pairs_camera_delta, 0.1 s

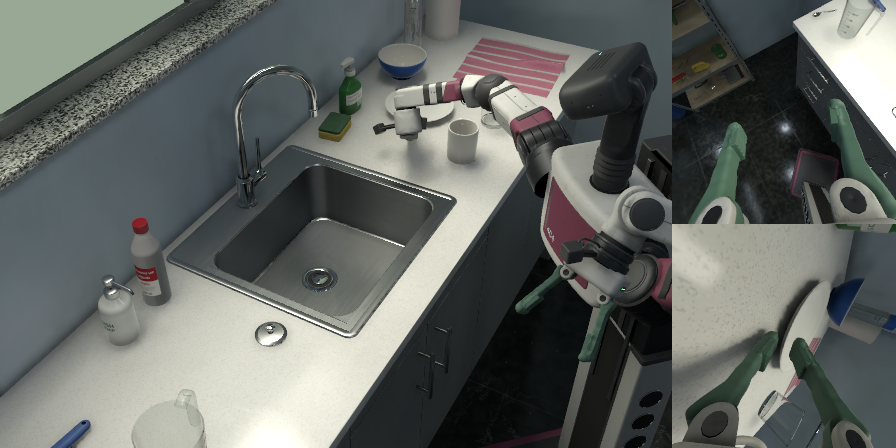R 208 -280 2214, 13 -12 98, 6 -99 -13, 17. L 320 154 1169, -51 83 21, -65 -54 53, 100. Camera 2163, -3 -76 -64

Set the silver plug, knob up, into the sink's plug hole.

R: position x=-13 y=+1 z=-32 rotation rx=-0.6 ry=-1.4 rz=-1.1 grip=+1 | L: position x=+0 y=+1 z=+0
